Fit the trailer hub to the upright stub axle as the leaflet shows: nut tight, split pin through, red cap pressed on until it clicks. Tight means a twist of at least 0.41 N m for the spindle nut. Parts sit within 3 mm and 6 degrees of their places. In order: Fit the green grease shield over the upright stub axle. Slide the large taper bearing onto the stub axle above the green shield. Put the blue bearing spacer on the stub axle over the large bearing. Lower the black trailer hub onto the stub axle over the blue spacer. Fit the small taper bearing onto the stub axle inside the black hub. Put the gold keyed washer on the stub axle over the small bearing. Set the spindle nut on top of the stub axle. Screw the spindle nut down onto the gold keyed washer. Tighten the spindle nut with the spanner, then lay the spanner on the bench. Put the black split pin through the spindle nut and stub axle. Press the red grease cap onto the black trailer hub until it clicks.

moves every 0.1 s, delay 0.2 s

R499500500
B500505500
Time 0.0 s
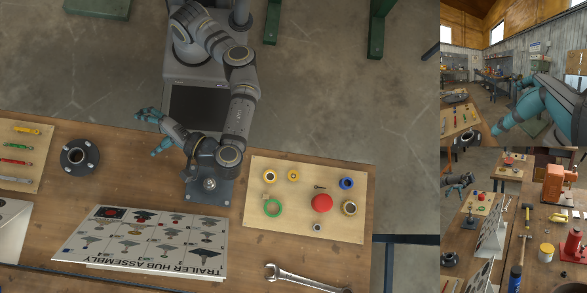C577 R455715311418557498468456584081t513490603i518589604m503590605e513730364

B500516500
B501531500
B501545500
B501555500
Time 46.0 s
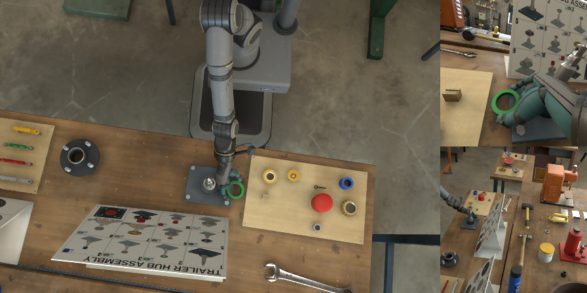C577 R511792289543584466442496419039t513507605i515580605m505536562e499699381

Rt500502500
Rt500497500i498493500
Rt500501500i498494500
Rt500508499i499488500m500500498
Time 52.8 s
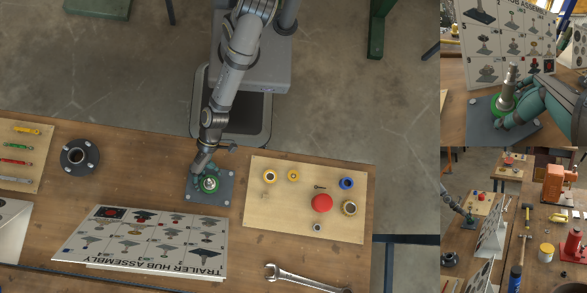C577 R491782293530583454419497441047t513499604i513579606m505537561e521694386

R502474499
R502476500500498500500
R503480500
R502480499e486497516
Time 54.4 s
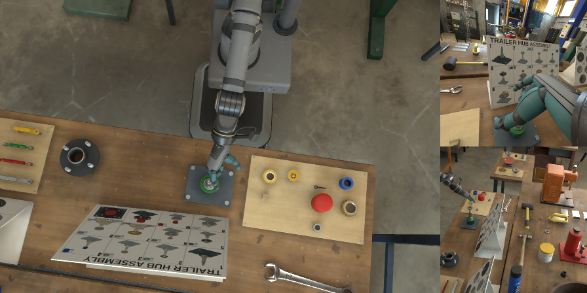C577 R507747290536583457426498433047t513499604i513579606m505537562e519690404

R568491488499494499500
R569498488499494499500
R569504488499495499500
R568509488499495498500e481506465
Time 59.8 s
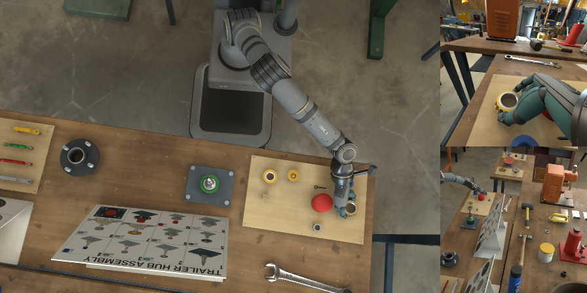C577 R601792273553579470450500413031t513510605i513569606m505537559e532722355

Rm500500497
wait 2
R498493500m500500498
R496485500
R491473501
R484463502500501500500m500501499
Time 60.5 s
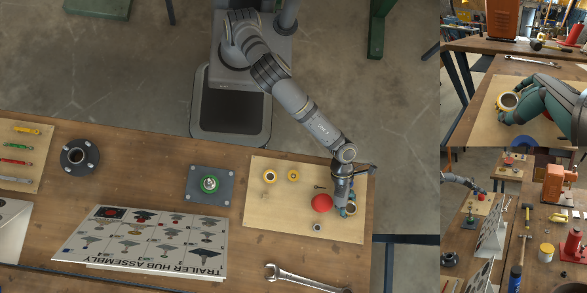C577 R601791273553579470450500413030t512510604i513569605m505537555e532722355

R472456505500505500500
R460453507500510500500
R449456510500514500500
R443460511500516500500
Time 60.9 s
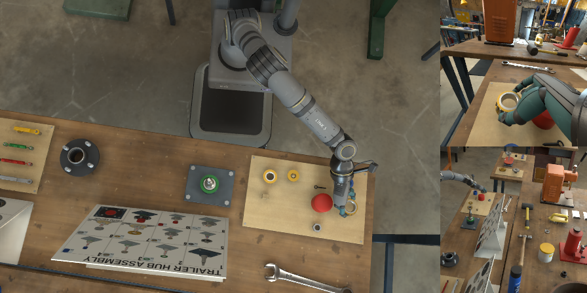C577 R597782274552579469449500414031t512510604i512569605m505538553e528715358

R438466511500517500500
R436470511501518500500
R434474512501518500500e483476534
R433477512501518500500e485479535
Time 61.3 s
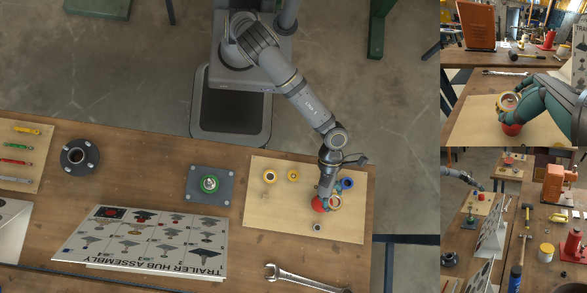C577 R580768277547579460436499423031t512510604i512569605m505538553e521704368

R432480512500518501500
R432482512500518501500
R431484512500518501500
R430485512500519500500
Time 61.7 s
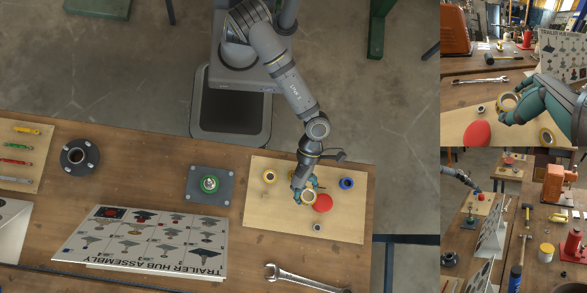C577 R559761280538579452422500437031t512510604i512569605m505538553e517697380

R430487512500518500500
R430489512500518500500
R431491512501518500500
R431493512501518500500
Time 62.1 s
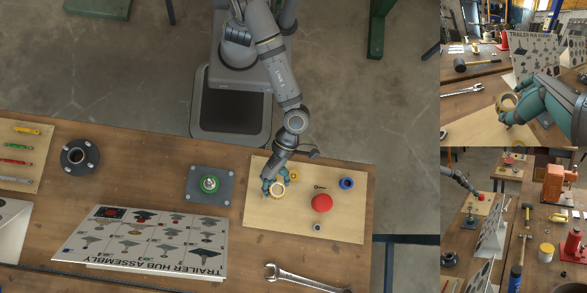C577 R536756284528579445411500454031t512510604i512569605m505538553e516692391

R431495511500518500500
R432497511500518501500t502514498
R439499510500516501500
R450501508500513500500
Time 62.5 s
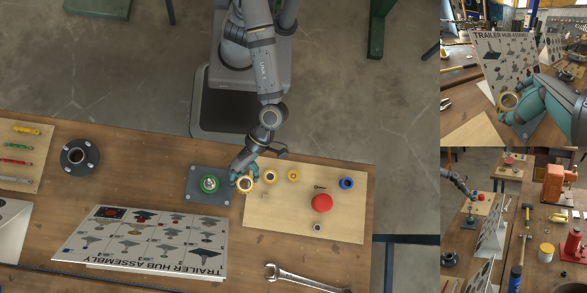C577 R514753288517579441404500472031t512510604i512569605m505538553e516691397

R462503506500510500500
R472504505500508500500
R482505503
R490505502
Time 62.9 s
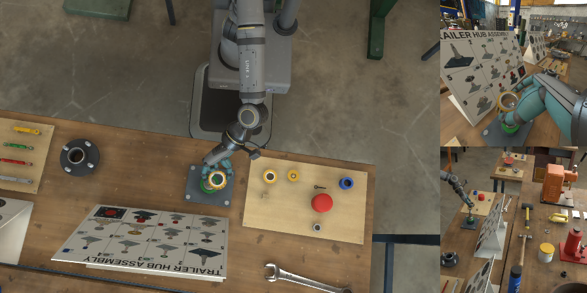C577 R496754291507579439401500488031t512510604i512569605m505538553e516691398

R495503501500502500500
R498502500
hold
hold
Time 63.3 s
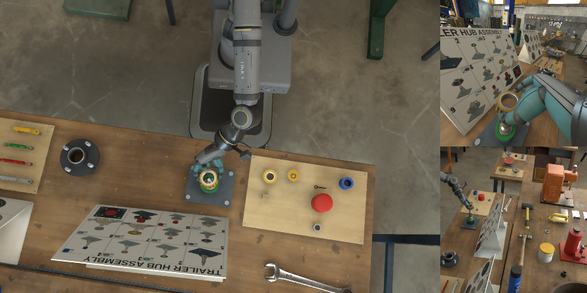C577 R492755292504579439400500492031t512510604i512569605m505538553e515691397

hold
R500501499
R500503499
R500508499
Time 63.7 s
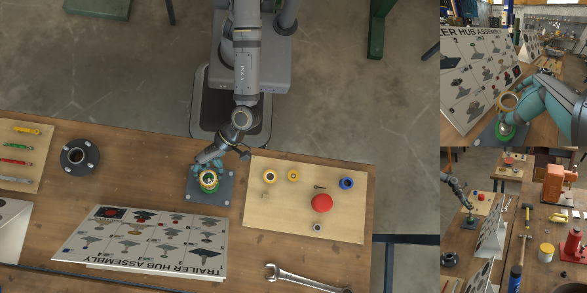C577 R491756292504579439400500493031t512510604i512569605m505538553e515691397

R500514500
R500521500
R499527500
R499530500
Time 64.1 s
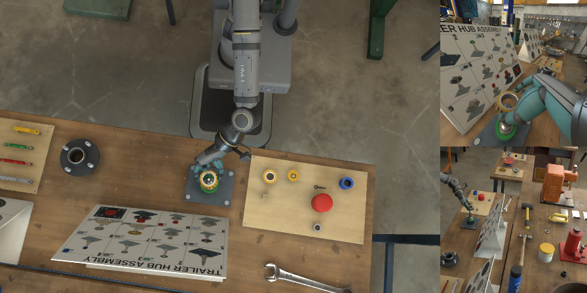C577 R492759291504579439400500493031t512510604i512569605m505538553e514691396

R499532500
R500532499
R500532500
R500528500e489507484
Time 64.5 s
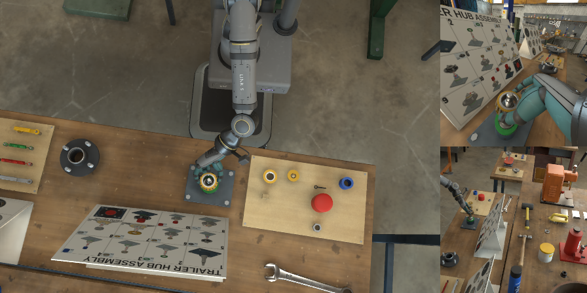C577 R491768291504579439400500493031t512510604i512569605m505538553e512692392

R500524500
R499518500
R499514500
R499510500
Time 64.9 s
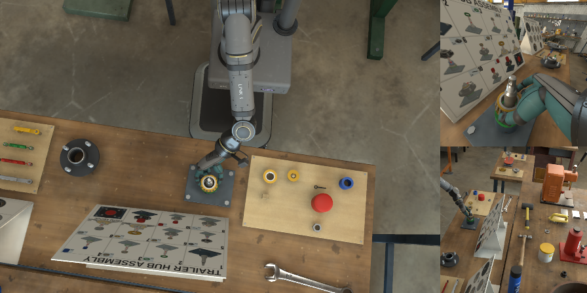C577 R492777291504579439400500493031t512510604i512569605m505538553e509694386

R499507500t501511499i501490499
Rt500504500i500497500
Rt500499500i500501500
Rt500499500i500502500
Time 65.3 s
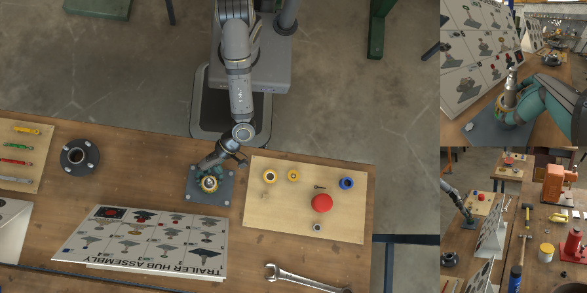C577 R492781291504579439400500493031t512509604i513568605m505538553e508695384

Rt500499500i500503500
Rt500498500i500503500
Rt500495500i500505500m500500501
Rt500493500i500506500m500499504
Rt500495500m500498506
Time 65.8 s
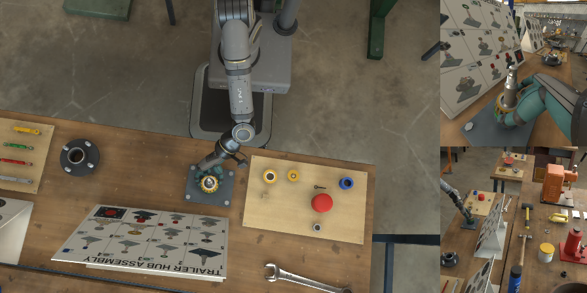C577 R492781291504579439400500493035t512507604i513571605m505538553e508696384

Rt500498500m500499506
Rm500500505
hold
Rm500500502
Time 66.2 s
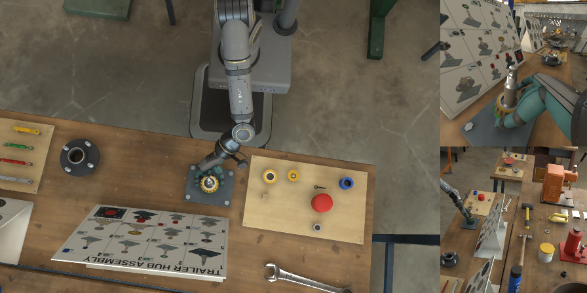C577 R491781291504579439400500493043t512501604i512577605m505536558e507696383

hold
hold
R500488499501497500500
R501474499501494500500
R504455500501491500500
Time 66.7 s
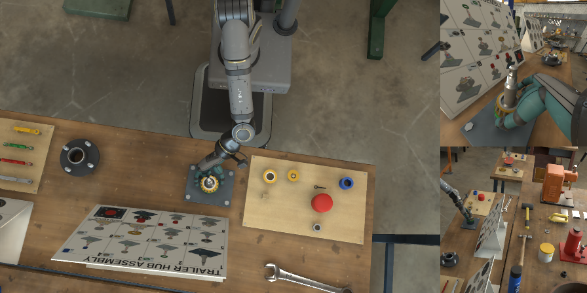C577 R491781291504579439400500493043t512501604i512577605m505536562e507696384

R510441500500488500500t500503500i500497500
R518434500500486500500t500505500i500495500
R526433500500485500500i500495500
R536437500501485500500t500504500
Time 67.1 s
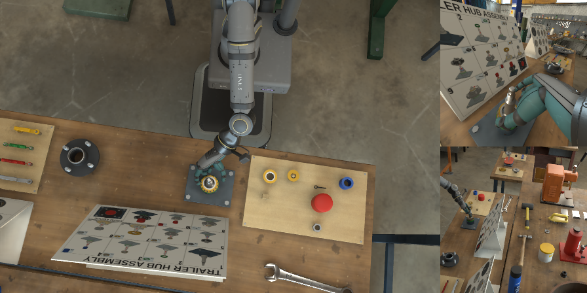C577 R493770291509580440401500485042t512502604i513576605m505536562e511692392

R546444500501485500500t501514500i501487500m500500498
R556454500501485500500t500502500i500497500m500500501
R562464501501485500500t500498500i500503500m500500501
R568475501501484500500
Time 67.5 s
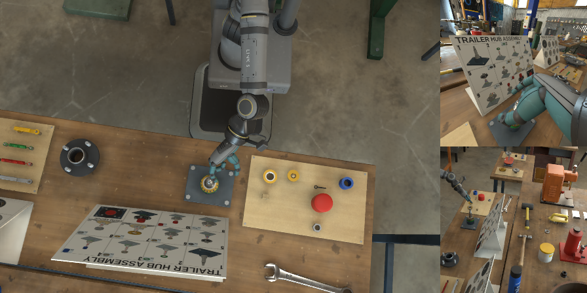C577 R506747292519580443405500468027t513512605i513566606m505536561e519690403

R571484501500484500500
R572494501500485500500i500501500
R572501501501485500500
R572508501501485500500
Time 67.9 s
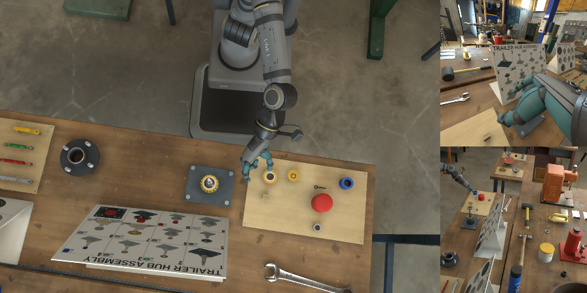C577 R528739292528580448412499452034t512507604i513572606m505536563e521690407

R572513501501485500500
R571519500500485499500
R569524500500485499500
R567528500500485499500
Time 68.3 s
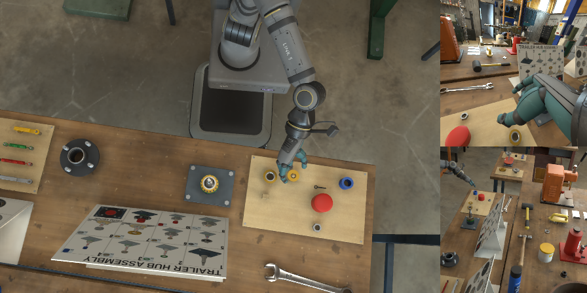C577 R552741293536581454421499438034t512507604i513572606m505536563e521690403

R566533501500484500500
R563537501500485500500
R560542501500485500500
R555548500500485500500e511521455
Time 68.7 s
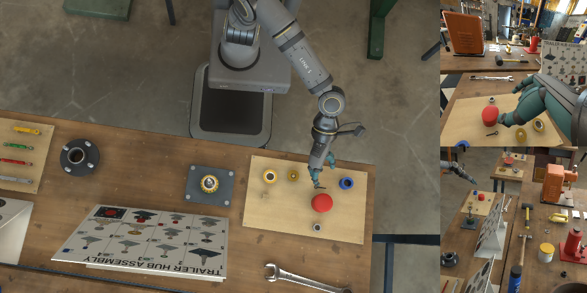C577 R574751293543581461433500426034t512507604i513572606m505536563e520693391

R549552500500485500500e513523458
R538551500500486500500e512522465
R527545500500489500500e510519473
R515537500500492500500
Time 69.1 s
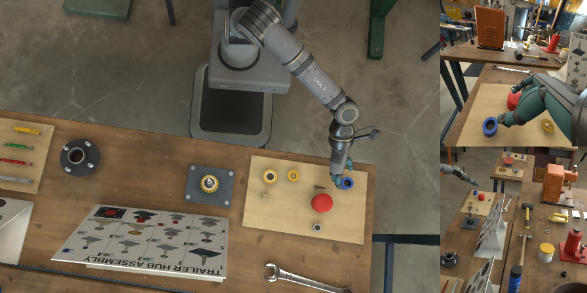C577 R592766293548582468446499416034t512507604i513572606m505536563e523699376

R507529500500494499500
R502520500500496499500
R500512500500497500500
hold
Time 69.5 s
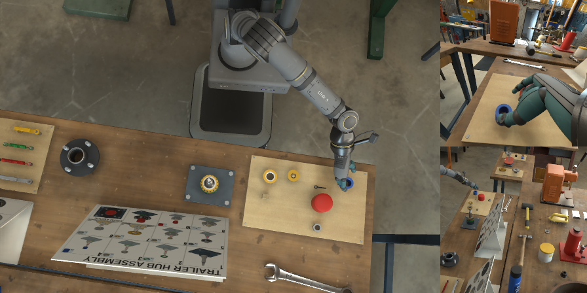C577 R598778293551582473454499411034t512507604i513572606m505536563e526704368

R499502500500499500500
hold
hold
hold
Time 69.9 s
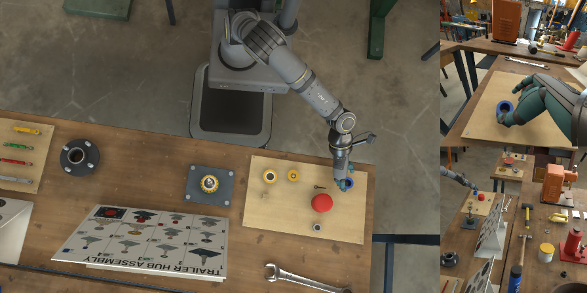C577 R598780293551582474456499410034t512507604i513572606m505536563e526705367

R500503499
R501507499
R502512498
R503515498
R502516499
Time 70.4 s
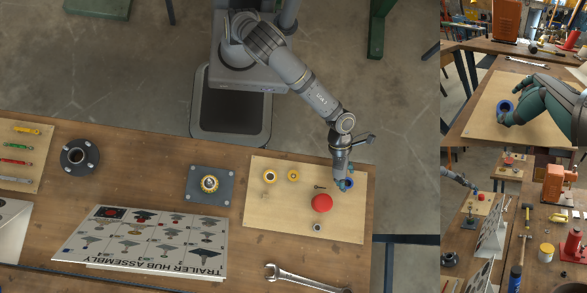C577 R598781293552582474456500410034t512507604i513572606m505536563e526706367

R502515500
R500512500
R499509500
R499506500
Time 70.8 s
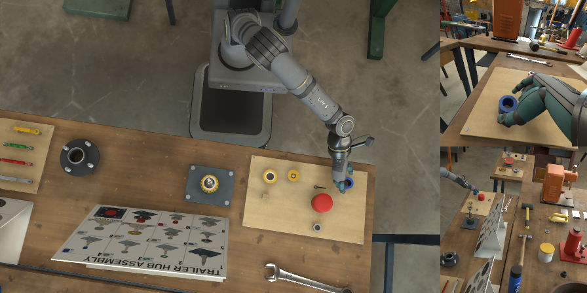C577 R599787293552582474456500410034t512507604i513572606m505536563e528708364

R499504500
hold
hold
hold
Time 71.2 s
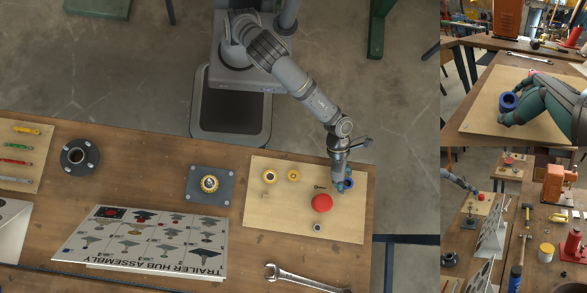C577 R599789293552582474456500410034t512507604i513572606m505536563e529709363

Rt500503500i500498500
Rt500505500i500496500
Rt500505500i500496500
Rt500505500i500496500
Rt500504500i500495500
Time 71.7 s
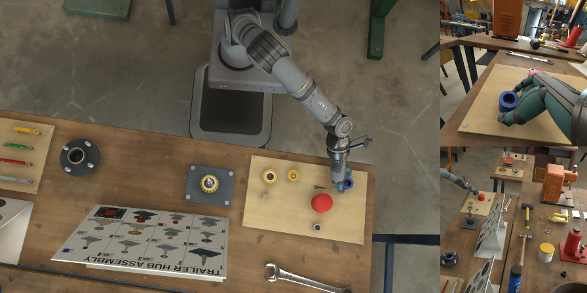C577 R599789293552582474456500410030t513510604i513569606m505536563e529710363

Rt500504500i500495500
Rt500504500i500495500
Rt500504500i500494500
Rt500504500i500499500
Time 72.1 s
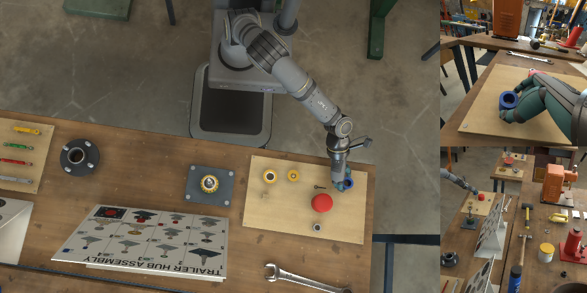C577 R599789293552582474456500410022t513515605i513563606m505536563e529710363

Rt500504499i500495499m500500499
Rt501509498i501490498m500500498
Rt501513497i502485496m500500497
Ri502486497m500500497
Rt501514497i502485497m500500497
Rm500500497
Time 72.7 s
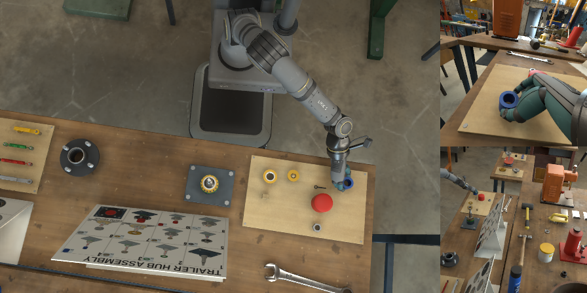C577 R599790293552582474456500410019t513517604i513561605m505536560e529710363

Ri501486497
Rm500500497
hold
hold
R497493500m500501498
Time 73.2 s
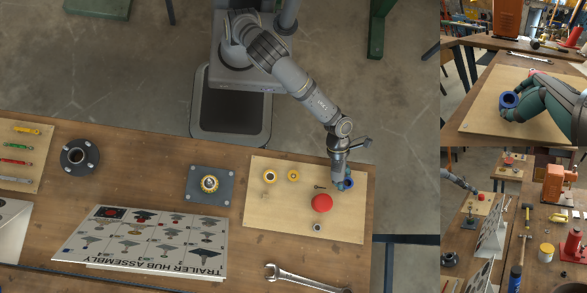C577 R600790293552582474456500410019t513517604i513561605m505536556e529710363

R493486500
R483477500
R472471500501502500500
R457466499501507500500
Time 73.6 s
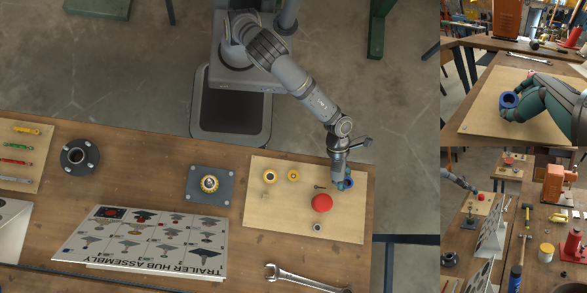C577 R599787293552582474456500410019t513517604i512561605m505537554e528709364

R446465500500513500500
R439466500500517500500
R435469500500520500500
R432471500500521500500
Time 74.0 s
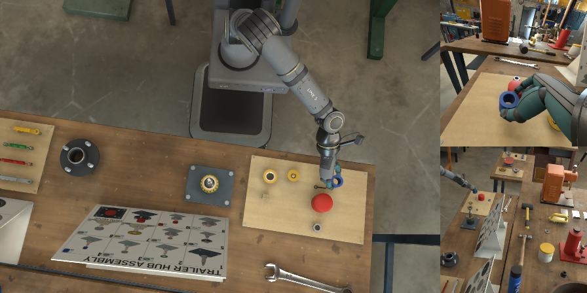C577 R585777293550582470449500414019t512517604i512561605m505537553e523701372

R431473500500521500500
R430475500500521500500
R430476500500521500500
R430478500501521500500
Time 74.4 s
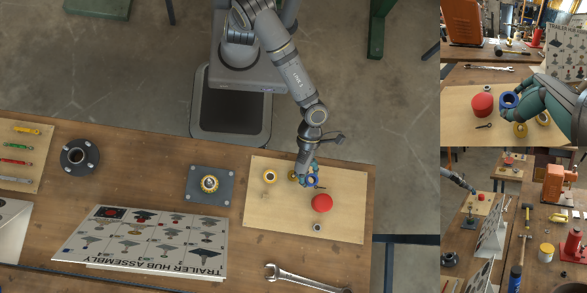C577 R564768292542581460431500428019t512517604i512561605m505537553e519694385

R430479500501521501500
R430480500500521501500
R429481499500521501500
R429482499500521500500
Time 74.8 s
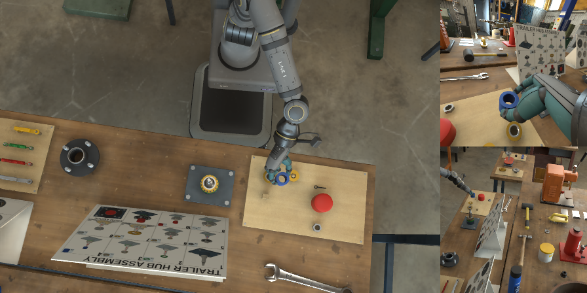C577 R541761292532582452416500446019t512517604i512561605m505537553e518691395

R429483499500521500500
R429484500500521500500
R430487500500521500500
R438490500500518501500
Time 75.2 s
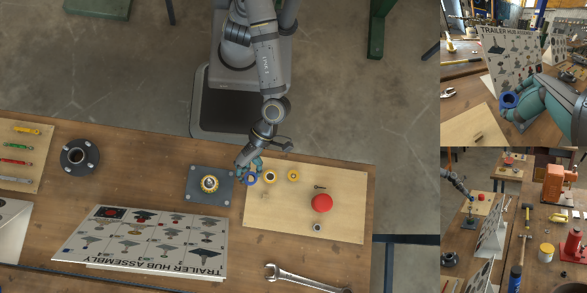C577 R518755292519582446406500466019t512517604i512561605m505537553e518690400

R448493499500516501500
R460497499500512501500
R471500499500509500500
R481503500500506500500
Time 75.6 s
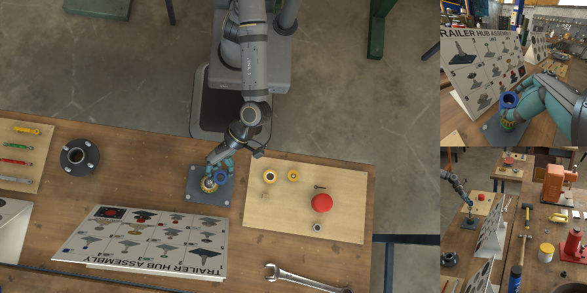C577 R498752292508582443401500486019t512517604i512561605m505537553e517690399

R489503500
R495503500
hold
hold
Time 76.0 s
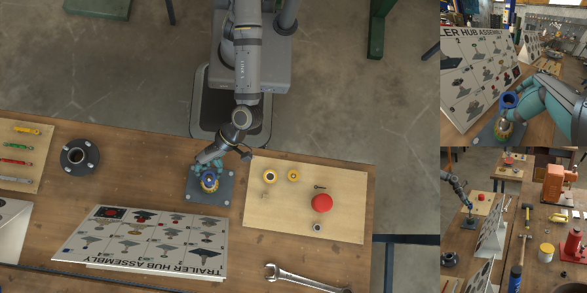C577 R492753292504582443400500492019t512517604i512561605m505537553e515691397

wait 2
R499501500
R499503499
R499507499
R500512500
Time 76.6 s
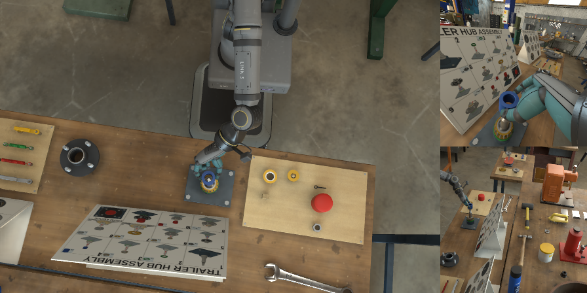C577 R492753292504582443400499493019t512517604i512561605m505537553e515691397

R500518500
R499523500
R499525500
R499526500
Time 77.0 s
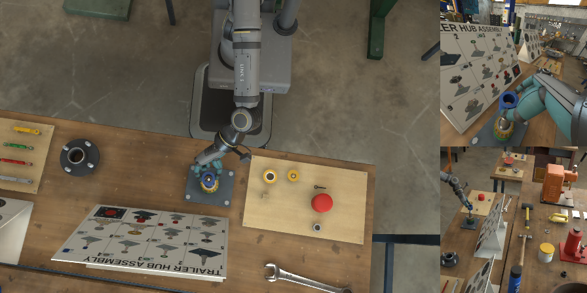C577 R492757292504582443400499493019t512517604i512561605m505537553e514691396

R500527500
R500526500
R499524500e492505488
R499520500
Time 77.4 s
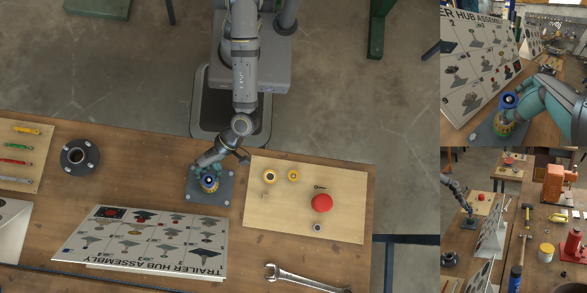C577 R491765292504582442400499493019t513517604i512561605m505537553e513692392

R499516500
R499512500
R499508500
R499505499t501511498i502489498m500500499
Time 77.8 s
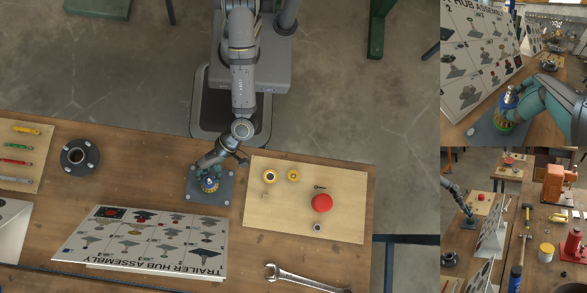C577 R491772292504582443400499493020t512517604i512561605m505537553e511693388

Rt500504500i500496500m500500499
Rt500499500i500501500m500500501
Rt500499500i500501500m500500501
Rt500499500i500502500
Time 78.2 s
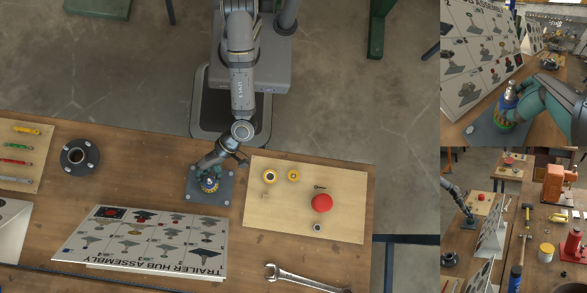C577 R491775292504582443400499493020t512516604i512561606m505537553e510694387

Rt501498500i500503500
Rt501495500i500506500m500500501
Rt501493500i500507500m500499504
Rt500496500m500499506
Rt500498500m500499506
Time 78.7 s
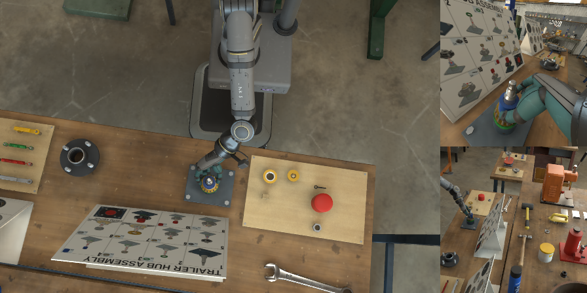C577 R491775291504582442400499493026t512513605i512565606m505537554e510694387

Rm500500504
Rm500500503
hold
hold
R497490505t500494500i500506500
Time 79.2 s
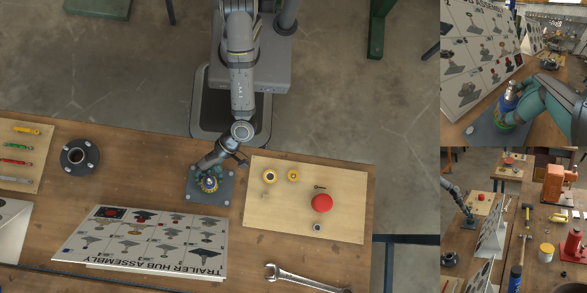C577 R491775291504582443400499493032t512508605i512570606m505536561e510694387

R493480510t500489500i500512500
R480468517502499500500t500484499i501513499
R466461521503499500500t500486499i501513498
R452462522504498500500
R443467521504498500500
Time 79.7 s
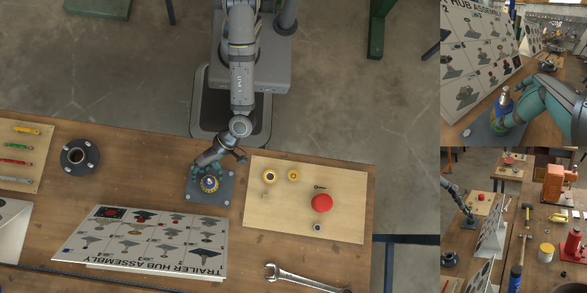C577 R489770294504582443400499492048t512498605i512581606m505536562e512692392

R436475518503498500500
R432481516503498500500
R430486515503498501500
R429491514504498501500
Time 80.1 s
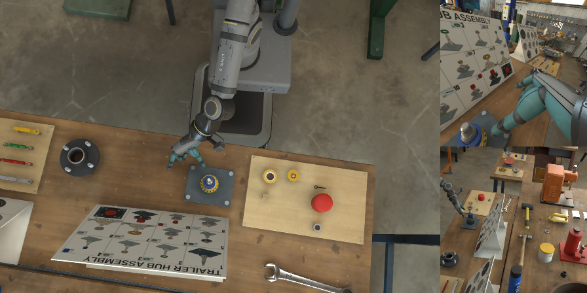C577 R473759301505584447400500490060t512490603i513589604m505536562e515690401

R429495513504498501500
R428498512504498501500
R428501511504498501500
R428503510504498501500
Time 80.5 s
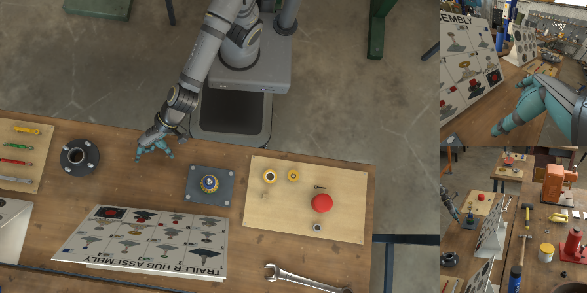C577 R453755306506586449401500489061t512490603i513589604m505536562e510691399

R428507510504498501500
R429509509503497501500e454518489
R429513509503497501500e451522491
R430516508503498501500e449527492
